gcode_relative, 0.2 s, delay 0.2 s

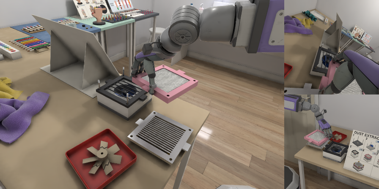R 633 94 918, 3 9 -100, 90 -43 -1, 91, tips 15 -7 123, 21 98 121, 4 99 123, -13 105 119, -28 93 102. Base. Camera 391 517 1216, 40 -71 -58, -85 -52 5

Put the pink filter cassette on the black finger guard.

G91 G1 X2.1 Y0.3 Z0.7 A0.0 B0.0 C7.8 S76.2
